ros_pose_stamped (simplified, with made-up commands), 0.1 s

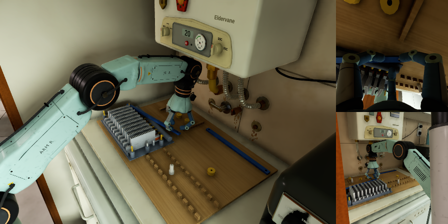R 579 65 40, -17 4 -98, -24 -97 1, 35, tips 0 -26 132, 22 13 133, -22 13 132. Base. Camera 119 -526 580, 50 69 -53, 82 -58 1
pose: {position: {x: 0.5786, y: 0.0646, z: 0.0397}, orientation: {x: -0.989, y: 0.119, z: 0.088, w: 0.008}}
gripper: {position: 0.0353}
thumb: {thumb_x: 0.0000, thumb_y: -0.0258, thumb_z: 0.1324}
index: {index_x: 0.0224, index_y: 0.0129, index_z: 0.1326}
middle: {middle_x: -0.0220, middle_y: 0.0126, middle_z: 0.1323}
base: {forward: 0.0000, left: 0.0000, turn_left: 0.000}

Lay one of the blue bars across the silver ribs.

pose: {position: {x: 0.5813, y: 0.0558, z: 0.0382}, orientation: {x: -0.988, y: 0.121, z: 0.092, w: 0.008}}
thumb: {thumb_x: 0.0000, thumb_y: -0.0253, thumb_z: 0.1326}
index: {index_x: 0.0224, index_y: 0.0126, index_z: 0.1325}
middle: {middle_x: -0.0221, middle_y: 0.0127, middle_z: 0.1322}
base: {forward: -0.0001, left: -0.0001, turn_left: 0.000}
